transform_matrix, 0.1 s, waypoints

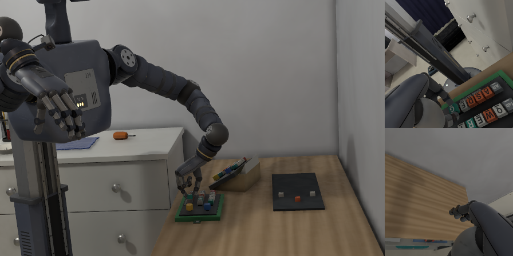R 435 -428 442, 0 0 -100, 100 0 0, 96, tips 15 -12 123, 21 106 124, 4 106 125, -13 107 122, -28 104 102. L 269 285 62, 0 0 -100, 88 47 0, 5, tips 16 -32 124, 16 -60 126, 7 -44 69, -10 -41 62, -21 -40 56. Base. Camera 1296 -1282 675, -53 83 -21, 85 52 -7
right matrix: 0.000 1.000 0.000 0.435 1.000 0.000 0.001 -0.428 0.001 0.000 -1.000 0.442; gripper: 0.096; thumb: 0.015 -0.012 0.123; index: 0.021 0.106 0.124; middle: 0.004 0.106 0.125; ring: -0.013 0.107 0.122; little: -0.028 0.104 0.102
left matrix: -0.470 0.882 0.004 0.269 0.882 0.470 0.000 0.285 -0.002 0.004 -1.000 0.062; gripper: 0.005; thumb: 0.016 -0.032 0.124; index: 0.016 -0.060 0.126; middle: 0.007 -0.044 0.069; ring: -0.010 -0.041 0.062; little: -0.021 -0.040 0.056
base: 0.000 0.000 0.000

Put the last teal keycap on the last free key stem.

right matrix: 0.000 1.000 0.000 0.436 1.000 0.000 0.000 -0.428 0.000 0.000 -1.000 0.442
left matrix: -0.445 0.896 -0.006 0.266 0.896 0.445 0.002 0.283 0.004 -0.004 -1.000 0.057; gripper: 0.000; thumb: 0.017 -0.036 0.123; index: 0.016 -0.057 0.125; middle: 0.007 -0.043 0.070
base: 0.000 0.000 0.001
